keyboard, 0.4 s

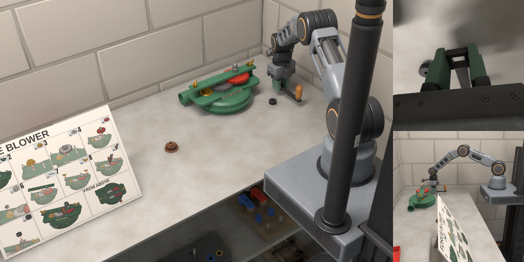R 259 975 1495, 0 100 1, 87 -1 49, 27. Base. Camera 1015, -4 62 78, 100 7 0

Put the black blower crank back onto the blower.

> a58 r72 x27
